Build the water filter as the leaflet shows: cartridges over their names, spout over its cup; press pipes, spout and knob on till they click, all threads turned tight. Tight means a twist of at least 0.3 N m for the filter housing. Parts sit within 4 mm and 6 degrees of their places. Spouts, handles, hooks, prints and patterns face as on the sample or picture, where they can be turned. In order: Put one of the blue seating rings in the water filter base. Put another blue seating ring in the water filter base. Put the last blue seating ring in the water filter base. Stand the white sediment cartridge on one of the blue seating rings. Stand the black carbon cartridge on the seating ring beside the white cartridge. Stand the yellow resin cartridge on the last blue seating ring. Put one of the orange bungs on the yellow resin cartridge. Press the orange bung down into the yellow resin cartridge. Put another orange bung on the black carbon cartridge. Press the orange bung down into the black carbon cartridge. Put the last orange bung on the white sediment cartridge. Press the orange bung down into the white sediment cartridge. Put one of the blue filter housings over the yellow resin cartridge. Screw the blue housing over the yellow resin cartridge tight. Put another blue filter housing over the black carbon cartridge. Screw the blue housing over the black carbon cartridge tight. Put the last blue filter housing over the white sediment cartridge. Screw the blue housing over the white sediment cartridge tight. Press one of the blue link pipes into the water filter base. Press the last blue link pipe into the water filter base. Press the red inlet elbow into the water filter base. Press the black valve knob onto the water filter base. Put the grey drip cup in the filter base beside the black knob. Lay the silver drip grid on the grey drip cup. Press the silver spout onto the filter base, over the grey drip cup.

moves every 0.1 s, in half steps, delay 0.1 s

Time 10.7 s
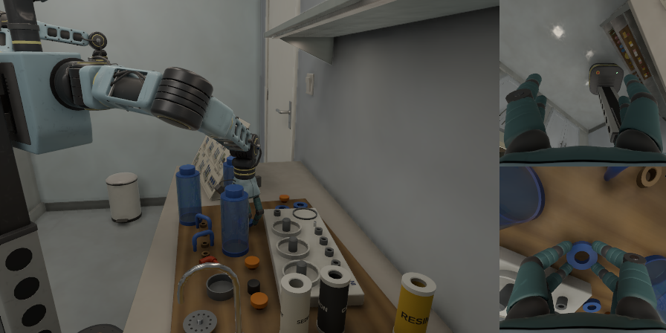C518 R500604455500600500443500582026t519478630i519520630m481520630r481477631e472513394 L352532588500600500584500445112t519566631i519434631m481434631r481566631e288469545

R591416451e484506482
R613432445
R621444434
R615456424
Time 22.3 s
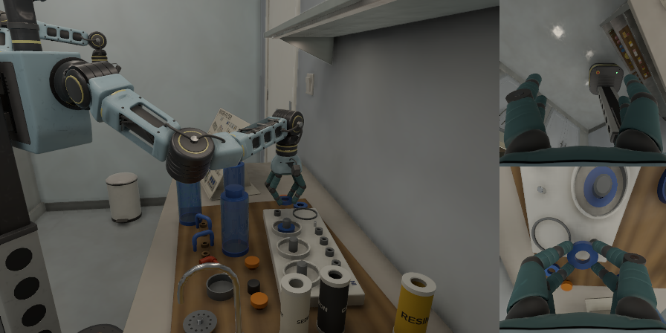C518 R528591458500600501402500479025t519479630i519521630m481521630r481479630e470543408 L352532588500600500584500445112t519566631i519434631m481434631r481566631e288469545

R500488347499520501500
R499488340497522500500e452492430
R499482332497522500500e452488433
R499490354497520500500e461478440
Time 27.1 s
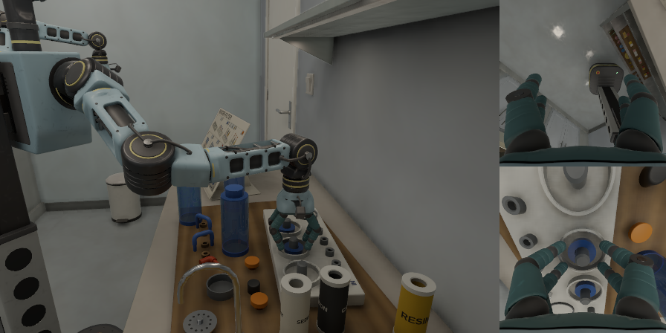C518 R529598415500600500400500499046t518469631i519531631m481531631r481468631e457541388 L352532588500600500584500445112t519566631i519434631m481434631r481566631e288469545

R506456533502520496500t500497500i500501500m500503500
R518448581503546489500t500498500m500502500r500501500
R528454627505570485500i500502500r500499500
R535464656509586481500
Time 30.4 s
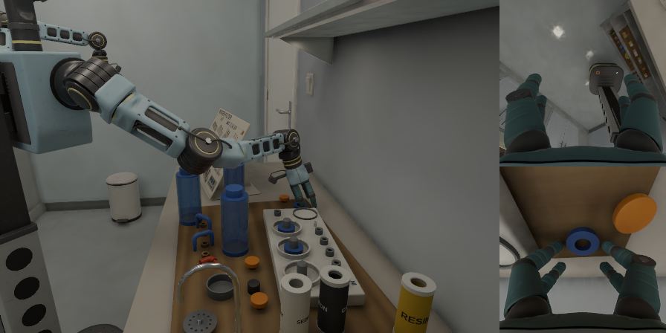C518 R549607489534594503489500599053t518465631i519534631m481535631r481465631e472549438 L352532588500600500584500445112t519566631i519434631m481434631r481566631e288469545

Rt500506500i500494500m500494500r500506500
Rt500512500i500488500m500488500r500512500
Rm500488500r500512500
Rt500512500i500488500m500490500r500507500
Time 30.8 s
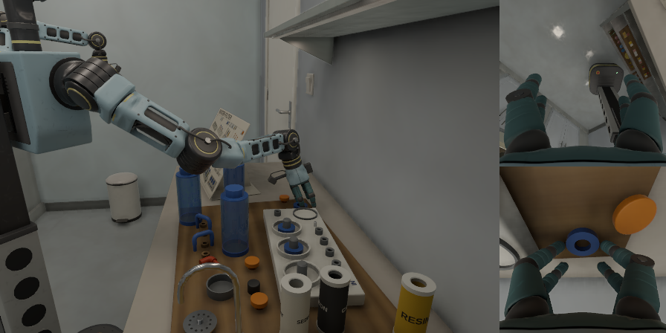C518 R548607489534594503489500599045t518470631i519531631m481528631r481471631e472549438 L351532588500600500584500445112t519566631i519434631m481434631r481566631e288469545

Rt501499500i500501500m500495500r500506500
Rt501504499i500495499m500497499r500504499
Rt501508497i500487497m500492497r500510497
Rt500513496i500481495m500486495r500515494
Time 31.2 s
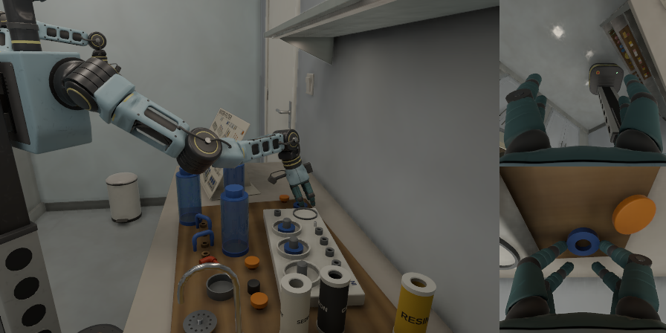C518 R548606489534594503489500599043t518471631i519530631m481521631r481478631e472549438 L351532588500600500584500445112t519566631i519434631m481434631r481566631e288469545

Rt500514497i500480495m500486495r500515495
Rt500513497i500479495r500511496
Rt500513497r500505499
hold
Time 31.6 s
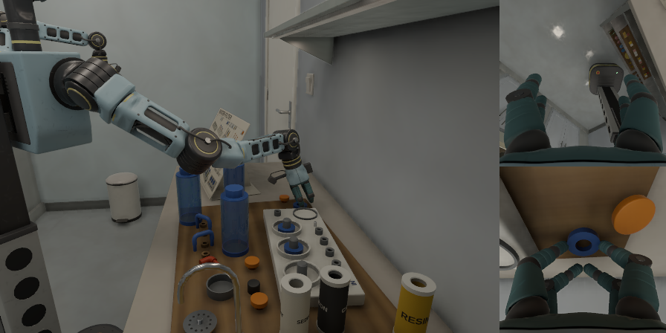C518 R548607489534594504489500599040t519473631i519530631m481508626r481493626e472549438 L351532588500600500584500445112t519566631i519434631m481434631r481566631e288469545

hold
R499470493
R496440484500504500500
R493416449501514499500t500511497i500481495m500501501r500498500
R485414407500526500500t500510498i500483496m500503502r500497501e499498419
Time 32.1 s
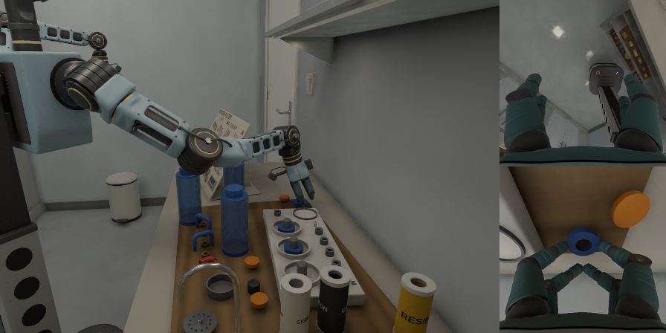C518 R548602488534594503490500600040t518473631i519530631m481508626r481493626e472549437 L352532588500600500584500445112t519566631i519434631m481434631r481566631e288469545

R479432372499536499500t500511498i500481496m500501501r500498501
R477452352500540500500t500512497i501479494m500499499r500501499
R478468346499540499500t500513497m500497499r500503499
R480476346499540501500i501479494
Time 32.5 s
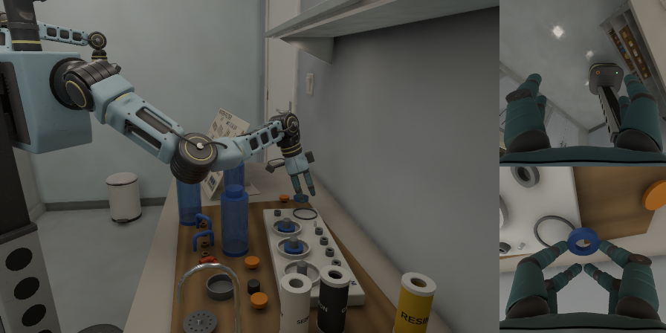C518 R546592469534594498508499600040t518473631i519529631m481509627r481492627e471549422 L352532588500600500584500445112t519566631i519434631m481434631r481566631e288469545

R480480346499540501500i501479494
R479482345499540501500
R478484343497540500500
R476486342497540500500
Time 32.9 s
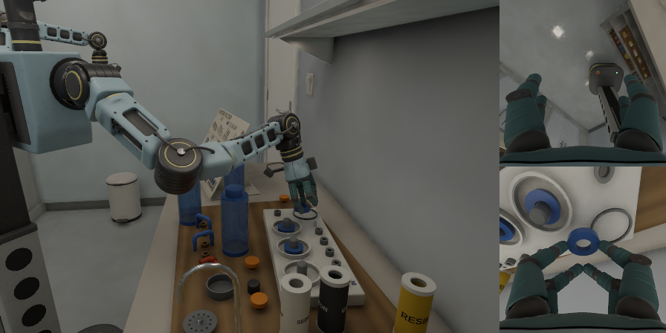C518 R542589445533594491529499596040t518473631i519529631m481507626r481493626e465548405 L352532588500600500584500445112t519566631i519434631m481434631r481566631e288469545

R476488342497542500500
R475490341497542500500
R474494342497540500500
R472496343497540500500
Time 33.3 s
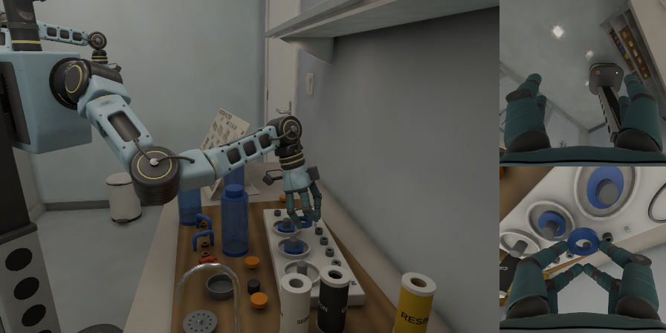C518 R539587421530594484549499587040t518473631i519529631m481507626r481493626e457550396 L352532588500600500584500445112t519566631i519434631m481434631r481566631e288469545

R471488339497540500500
R469480340497540500500
R475496370499532501500
R479518410499522501500
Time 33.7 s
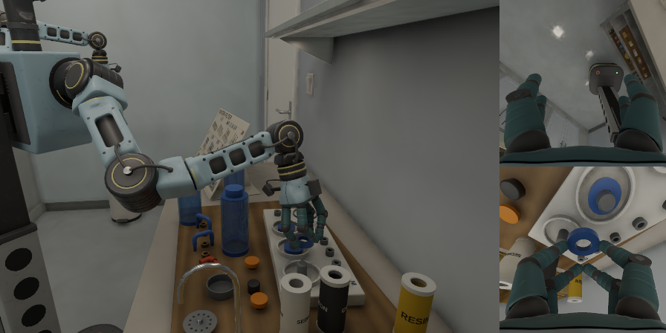C518 R535585396526594478566499575040t518473631i519529631m481507626r481493626e449551390 L352532588500600500584500445112t519566631i519434631m481434631r481566631e288469545

R488526451
R494518479
R496508490t500509498i501485496m500504501r500496501
Rt500506499i501489498m500508503r500491503
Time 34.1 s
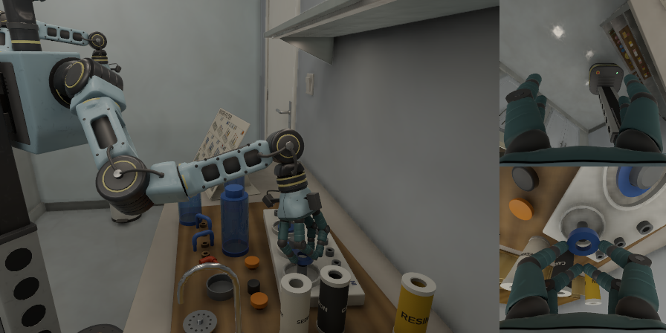C518 R533589388524594476571500570040t518473631i519529631m481507626r481493626e446552388 L352532588500600500584500445112t519566631i519434631m481434631r481566631e289469545

Ri501489498
Ri501489498r500494502
R497504500500500497500i501489498
R499512499500500494500i502489498
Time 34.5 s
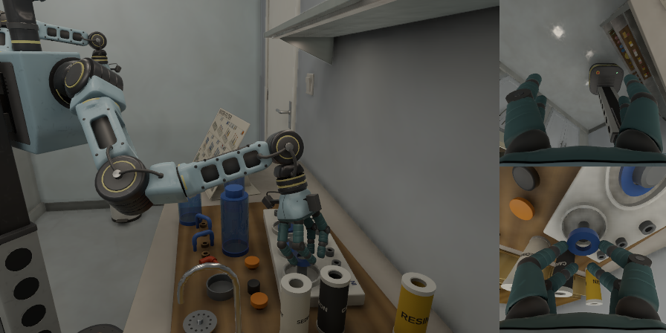C518 R533589387524594475571500570041t518472631i519530631m481515629r481485629e446552388 L352532588500600500584500445112t519566631i519434631m481434631r481566631e288469545

R497522497502500493500i502489498
R497526497i502489498
R497528497i502489498
R499528499i502489498
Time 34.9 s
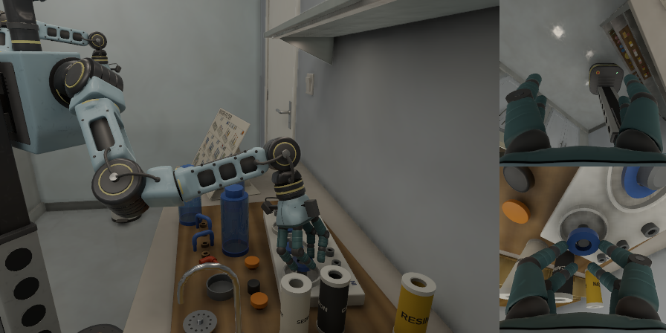C518 R533592387526593476571498570041t518472631i519530631m481515629r481485629e444553388 L352532588500600500584500445112t519566631i519434631m481434631r481566631e288469545

R499524499i502489498
Ri502489498
Ri502489498
Ri502489498
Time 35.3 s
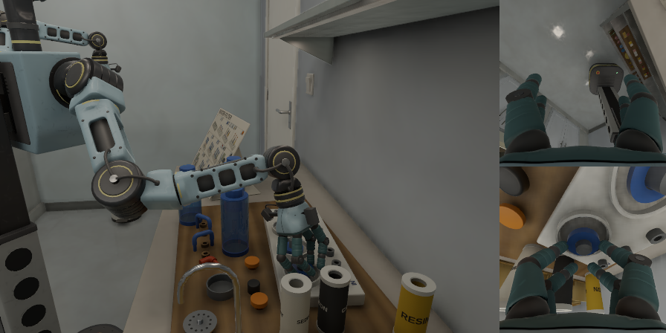C518 R533596387527593476571498570041t518472631i519530631m481515629r481485629e443554389 L352532588500600500584500445112t519566631i519434631m481434631r481566631e288469545

Ri502489498
Ri502489498
Rt500505499i502492498
Rt500502500i501497500
Rt500499500i500501500m500501500r500499500
Rt500497500i500503500m500504500r500496500
Rt500495500i500505500m500506500r500494500
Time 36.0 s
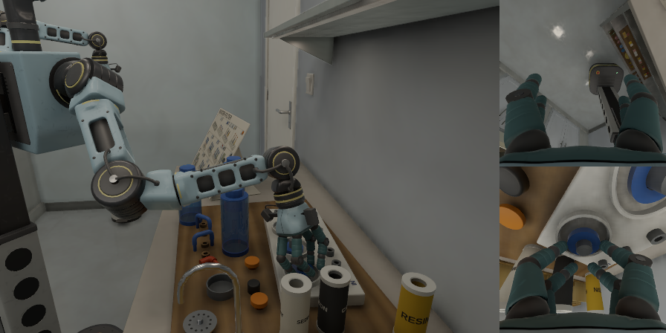C518 R533596387527593476571498570044t518472631i519531631m481515629r481484629e443554389 L352532588500600500584500445112t519566631i519434631m481434631r481566631e288469545

Rt500489499i500511499m500518501r500483501
Rt500492500i500507500m500517502r500483502
Rt500492500i500502500m500514501
Rt500493501m500508501r500492501
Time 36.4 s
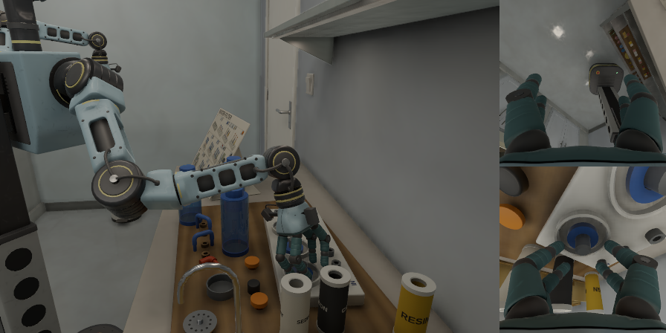C518 R533596387527593476571498570056t518467631i519539631m481531631r481470630e443554389 L352532588500600500584500445112t519566631i519434631m481434631r481566631e288469545

Rt500493500m500504500
Rt500493500i500498500
Rt500493500
Rt500493500r500499500
Rt500493501
Rt500493501
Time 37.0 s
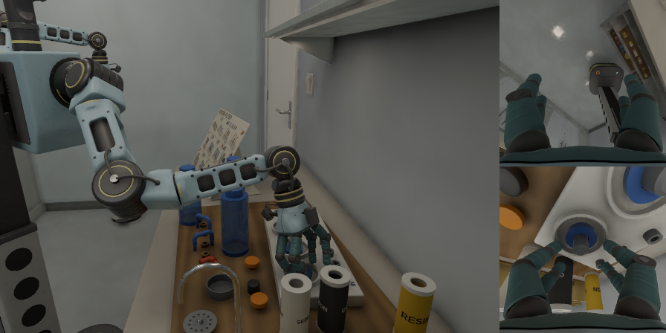C518 R533596387527593476571498570056t519464631i519536631m481536631r481464631e443554389 L352532588500600500584500445112t519566631i519434631m481434631r481566631e288469545

hold
Rt500493500
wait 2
R497472497
R497440497
R497396497t500499500
